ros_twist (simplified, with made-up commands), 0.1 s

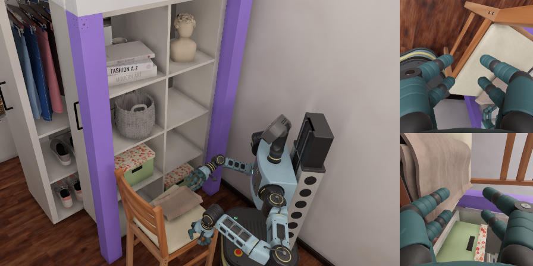R 437 -97 539, 68 68 -28, 19 20 96, 43, tips 18 -30 131, 19 30 131, -19 30 131, -19 -30 131. L 389 309 623, 19 -19 -96, 92 -32 24, 35, tips 18 26 131, 19 -25 131, -19 -25 131, -19 25 131. Camera 480 1270 1955, -3 -79 -61, -100 -2 9

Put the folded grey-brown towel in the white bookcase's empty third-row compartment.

right_twist: {linear: {x: -0.060, y: -0.040, z: -0.091}, angular: {x: 0.00, y: 0.00, z: 0.00}}
right_gripper: {position: 0.043}
right_thumb: {thumb_x: 0.000, thumb_y: 0.000, thumb_z: 0.000}
right_index: {index_x: 0.000, index_y: 0.000, index_z: 0.000}
right_middle: {middle_x: 0.000, middle_y: 0.000, middle_z: 0.000}
right_ring: {ring_x: 0.000, ring_y: 0.000, ring_z: 0.000}
left_twist: {linear: {x: 0.000, y: 0.000, z: 0.000}, angular: {x: 0.00, y: 0.00, z: 0.00}}
left_gripper: {position: 0.035}
left_thumb: {thumb_x: 0.000, thumb_y: 0.000, thumb_z: 0.000}
left_index: {index_x: 0.000, index_y: 0.000, index_z: 0.000}
left_middle: {middle_x: 0.000, middle_y: 0.000, middle_z: 0.000}
left_ring: {ring_x: 0.000, ring_y: 0.000, ring_z: 0.000}
